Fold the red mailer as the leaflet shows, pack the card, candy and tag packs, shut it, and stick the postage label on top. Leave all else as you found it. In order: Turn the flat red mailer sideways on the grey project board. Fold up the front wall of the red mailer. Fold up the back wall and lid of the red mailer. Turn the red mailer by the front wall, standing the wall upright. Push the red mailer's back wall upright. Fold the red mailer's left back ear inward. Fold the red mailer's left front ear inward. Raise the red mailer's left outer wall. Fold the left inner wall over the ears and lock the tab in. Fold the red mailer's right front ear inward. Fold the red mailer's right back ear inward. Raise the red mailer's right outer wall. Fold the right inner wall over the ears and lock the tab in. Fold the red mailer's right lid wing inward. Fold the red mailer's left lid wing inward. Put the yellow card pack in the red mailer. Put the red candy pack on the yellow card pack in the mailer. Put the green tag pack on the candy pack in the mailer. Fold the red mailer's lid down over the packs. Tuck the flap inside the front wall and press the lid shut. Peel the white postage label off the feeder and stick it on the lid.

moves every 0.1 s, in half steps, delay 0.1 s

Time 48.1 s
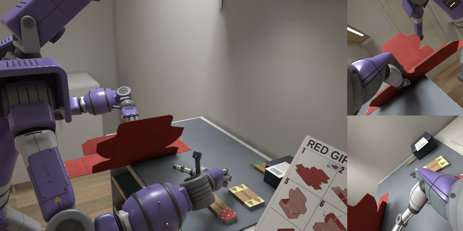C522 R524626454462526589591527532096t515464606i521630607m505630608r488631604e452616372 L461638533517584449474554580000t515462625i521447626m504448626r487449622e381618558

Lt501485494i499512496m500503498
Lt502480492i498514495m500504498
Lr501504498
L500500500502500501500
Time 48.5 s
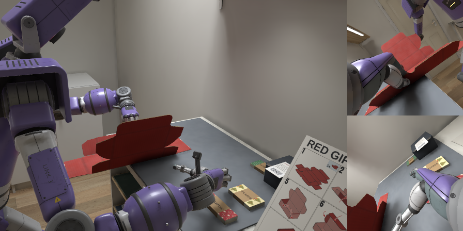C522 R524626454462526589591527532096t515464606i521630607m505630608r488631604e452616372 L461638533517584449474554580000t515461624i521449626m504449624r487452623e381618558

L501498496509490504500i500512495
L501496491517480510500
R500500500 L501494488521474512500
L503494490522472514500
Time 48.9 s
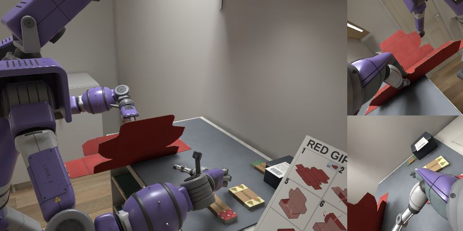C522 R524626454462526589591527532096t515464606i521630607m505630608r488631604e452616372 L461638532517588456466547581000t515462624i520450625m504450624r488452622e378617559

L504496488519474514500
L505496486518474516500
L505496486517474517500
L507496487517474517500
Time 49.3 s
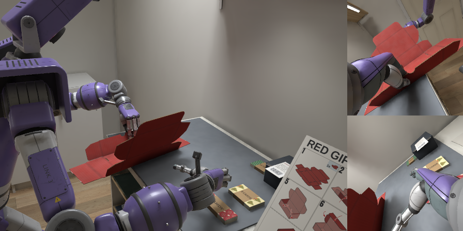C522 R524626454462526589591527532096t515464606i521630607m505630608r488631604e452616372 L462637530513596475444528578000t515462624i520449626m504450624r488452622e373614562

L509496487516472519500
L509498487516472519500
L512498487515474521500
L513498485513474519500
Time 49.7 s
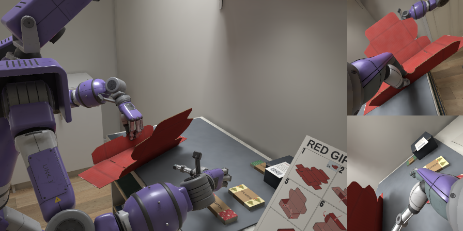C522 R524626454462526589591527532096t515464606i521630607m505630608r488631604e452616372 L463637528504599487428512569000t515461624i520449626m504450624r488452622e376613563

L515498486512474521500
L514500488511472523500
L515500489511472523500
L517500487509472521500
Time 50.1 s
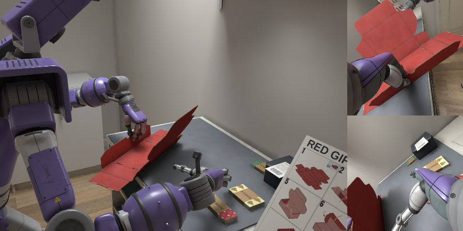C522 R524626454462526589591527532096t515464606i521630607m505630608r488631604e452616372 L465637526491599495416495554000t515462624i520449626m504450624r488452622e384613562

L515500489507468515500
L513500489503466507500
L509500487500466503500
L512500487499464502500
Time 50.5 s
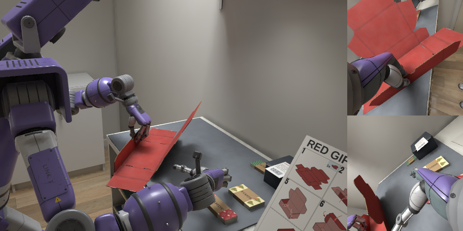C522 R524626454462526589591527532096t515464606i521630607m505630608r488631604e452616372 L468636523480598496407483533000t515462624i520449626m504450624r488452622e392613560

L513500485500464500500
L513500485500462500500
L516500484500464500500
L516500484500464500500
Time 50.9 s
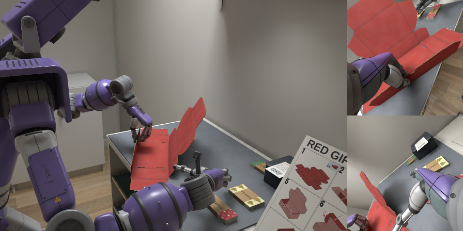C522 R524626454462526589591527532096t515464606i521630607m505630608r488631604e452616372 L471636519482598490402482504000t515462624i520449626m504450624r488452622e396617555

L519500484500464500500
L519500484500464500500
L522500484502464501500
L519502484502466501500
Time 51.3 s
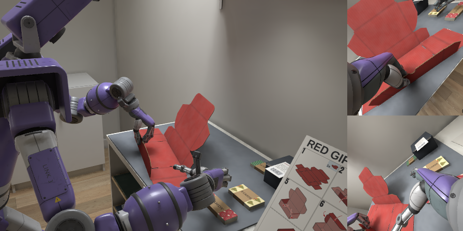C522 R524626454462526589591527532096t515464606i521630607m505630608r488631604e452616372 L475636516485598486403482481000t515462624i520449626m504450624r488452622e399619551

L513506489500478500500
L505510496
L500508500
hold
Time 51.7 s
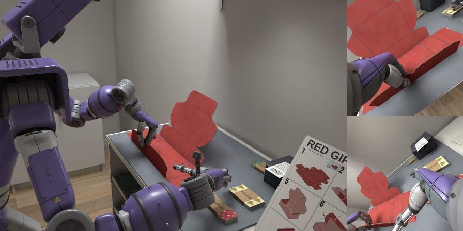C522 R524626454462526589591527532096t515464606i521630607m505630608r488631604e452616372 L478637514487598483408482465000t515462624i520449626m504450624r488453622e403620547

hold
R493512544500502500500 L498510499
R487524587 L498514499
R485528607
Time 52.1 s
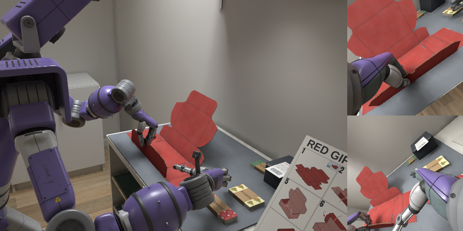C522 R523627457462526589591527531096t515464606i521630607m505630608r488631604e453617373 L478637514488598484408483465000t515462624i520449626m504450624r488453622e403620547

R483528606 L497514500
R476522591
R470516572500502497500
R462510549
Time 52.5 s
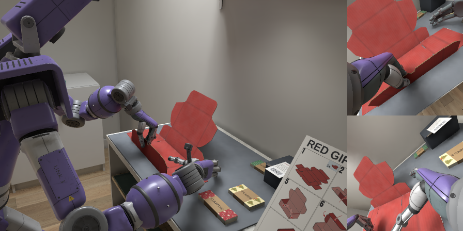C522 R519633479462526589591527531096t515464606i521630607m505630608r488631604e455623384 L478637514488598483408483465000t515462624i520450626m504450624r488453622e403620547

R454504533
R449500513
R450502501
R467502515
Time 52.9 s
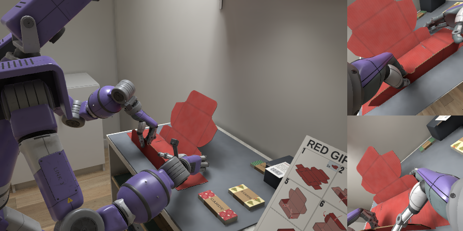C522 R510634487463526589592525530096t515464606i521630606m505630608r488631604e451626385 L478637514488598483408483465000t515462624i520450626m504450624r488453622e403620547

R486502537i500499501
R500500552
R506502553
R500500552
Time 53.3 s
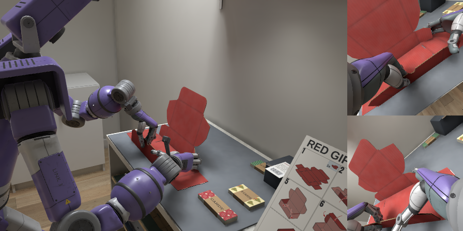C522 R506634494463526589592525530096t515464606i521630607m505630608r488631604e451629390 L478637514488598483408483465000t515462624i520450626m504450624r488453622e403620547

R491500543i500499501
R482502524500504500500m499500501
R475504507501508496500
R477510501505506489500 Lt501481493i500511496m500501500
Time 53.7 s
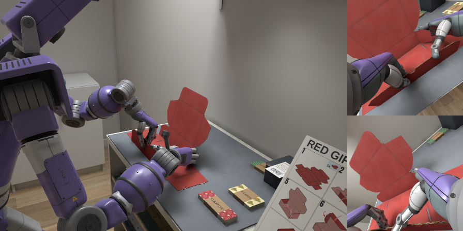C522 R504634501465526590593525528096t515464606i521631606m504630608r488631604e448631395 L478637514488598483408483465000t515462624i520450626m504450624r488453622e403620547

R488516499507500483500
R497516500507498483500i500498502 L498514499
R499518502507498487500
Rt493501500i500498501 Li498509496
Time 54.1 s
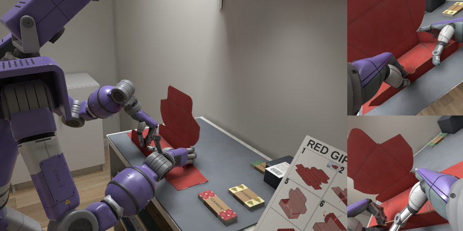C522 R502635501469526592595515528096t520463606i521630607m504630609r488631604e446632393 L478637514488598483408483465000t516462625i522450626m504450624r488453622e403620547

R498518503
hold
Rt490501501
Rt488502501i501500500 Lt501485495i499507498r500502499
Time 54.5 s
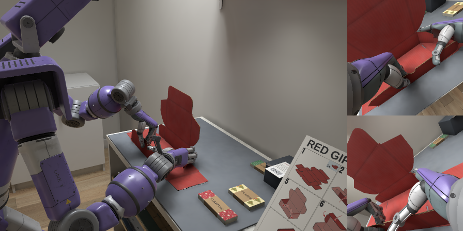C522 R502635501469527591595514528096t523462605i521629608m504630609r488631604e446631393 L478637514488598483408483465000t515462625i521450625m504450624r488453622e403620547

L498512499t500495499i500502500r500501500
Rt486502501 L498508499t500501500i500499500m500499500r500499500
Rt485502501i500501500 L498506499t500501500i500499500m500498500
Rt484502500i500501499 L498498499t500501499i500498500m500497500r500498500
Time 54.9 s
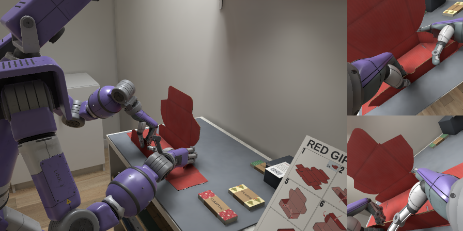C522 R502635501469527591595514528096t522463606i521629608m504630609r488631604e446632393 L478637514488598483408482465000t515465625i521450625m504450624r488452622e403621547

Rt483502500 L500476503t500502500i500496501m500497500r500497500
Rt481503500 L506452509t500504499i500492500m500494500r500492500e521476512
Rt480503500 L504444515500504500500t500510499i500481499m500488501r500487500e522470521
L496450522501510498500t500512499i500481499m500485501r500485500e511466533
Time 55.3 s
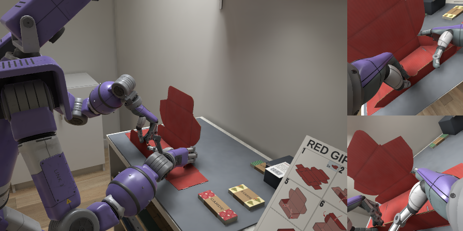C522 R502635501469526591595514528096t520463606i521630607m504630609r488631604e446631393 L478631515487598484408482465008t515468624i521446626m504444624r488447621e405618548

L486468527503522500500t500508500i500488500e489466546
L478482531503532500500t500502500r500491500e471470548
L472492532503536500500
L470494535501536498500
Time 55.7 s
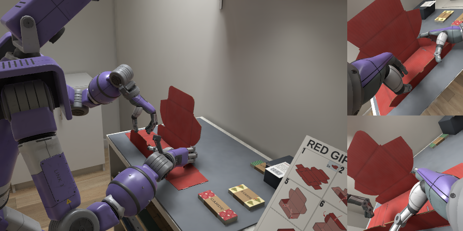C522 R502635501469526591595515528096t519463606i521630607m504630609r488631604e446632393 L474625521486598488403484482031t515477624i521430626m504431625r488432621e404612556

L469496537501536498500
L470496535503536500500i500501500
L467498535503536500500
L467500535503536500500
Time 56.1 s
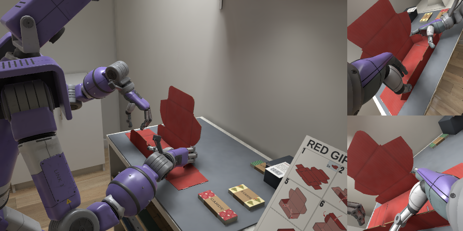C522 R502635501469526591595515528096t519463606i521630607m504630609r488631604e446631393 L467623529484599494401485508030t515476624i521431626m504431625r487430622e394608563

L465502539503538500500
L462504546503538500500
L450508560503536500500
L437514570503536500500e416478518
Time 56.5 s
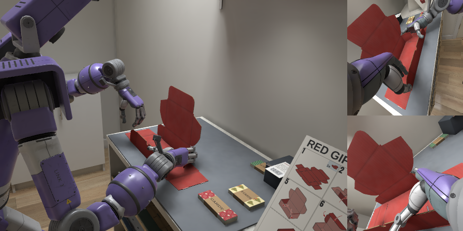C522 R502635501469526591595515528096t519463606i521630607m504630609r488631604e446632393 L459624538484599501407485534030t515476624i521431626m504431625r488430622e383604568

L432518577503538500500e411476515
L432522577504538498500e416468514
R494520501 L434522578504536498500
L434522578503536500500
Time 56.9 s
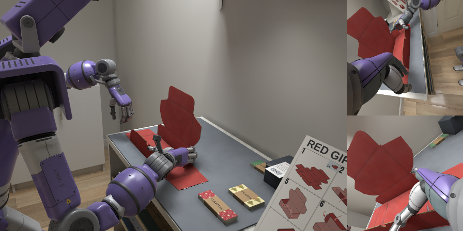C522 R502635501469526591595515528096t519463606i521630607m504630609r488631604e446631393 L444628554487599507419486557030t515476624i521431626m504431625r488430622e365599572

L434522578503536500500
L437522573503534500500
L461512544503522500500
L486504517
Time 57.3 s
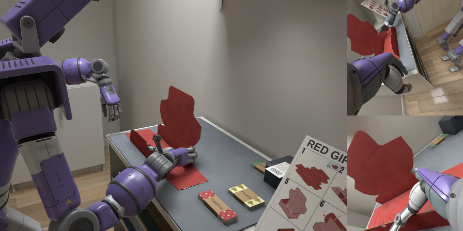C522 R502635501469526591595515528096t519463606i521630607m504630609r488631604e446632393 L431632570491599511435485575030t515476624i521431626m504431625r488430621e352590573

hold
L503502500
hold
hold
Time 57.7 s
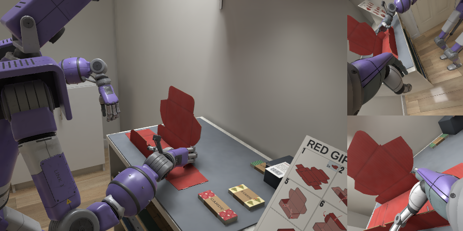C522 R502635501469526591595515528096t519463606i521630607m504630609r488631604e446632393 L430632570491599512437485576030t515476624i521431626m504431625r488430621e351588573

hold
L503502500
hold
L502502501
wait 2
Lt514488501i500487500m499509501r499508502
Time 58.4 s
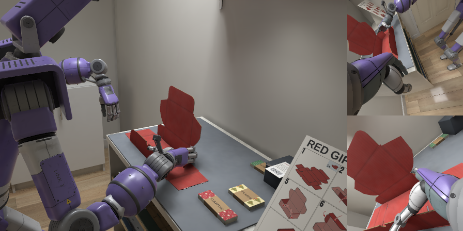C522 R502635501469526591595515528096t519463606i521630607m504630609r488631604e446632393 L430632570491599512437485576030t515476624i521431626m504431625r488430621e351589573

Lt516474494i500482501m500516493r500516494
Lt513463482i500482500m501516492r501516494
Lt505463477i502482498m501515491r502516493
Lt501469473i503482497m501514490r502514491
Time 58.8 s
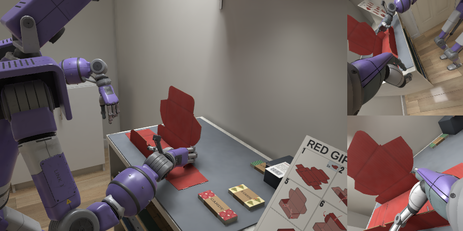C522 R502635501469526591595515528096t519463606i521630607m504630609r488631604e446632393 L430632570491599512437485576000t531444613i521412626m505448618r488446617e351589573

Lt500478478i502482496m500513489r502514491
Li502483495m500512489r502513490
Li501483493m500511488r502511489
Lt500499499i501484491m500510487r501511488
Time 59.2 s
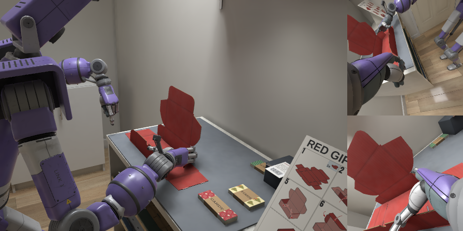C522 R502635501469526591595515528096t519463606i521630607m504630609r488631604e446632393 L430632570491599512437485576000t531418589i524388621m505465605r490465605e351589573

Lt500500499i501486492m501507488r501509487
Li501486491m500504491r501508488
Li501488490m500501492r501504490
L505504496m500500494r500502493
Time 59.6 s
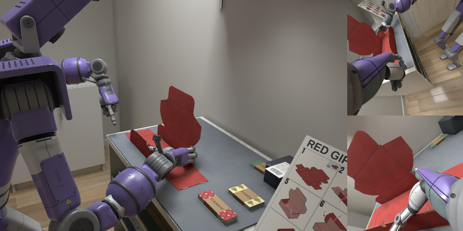C522 R502635501469526591595515528096t519463606i521630607m504630609r488631604e446632393 L430632570491599512437485576000t532417587i525368609m505474590r492476589e351589573

R494518501504500495500 L524522473i501493493m500499495r500500494
R494516501502500497500 L544542446499498502500i501492492m500499495r500499495
R494516501503500500500 L556550432m500498495r500499495
R496514499 L554546438500498500500m500498495r500499495
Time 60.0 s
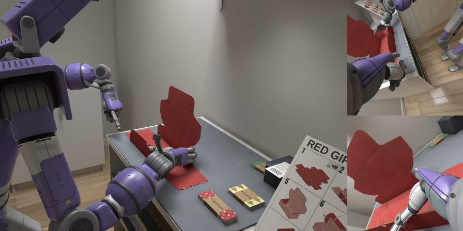C522 R502635501469526591595516528096t518463606i521630607m504630609r488631604e446632394 L436638563490599511436485576000t532417587i526358599m505472582r492477580e355594572

L553530471501498498500m500498495r500498495
L551510507i500499499m500498495r500498495
L554500521m500498495r500498496
L557498514m500497496r499498496
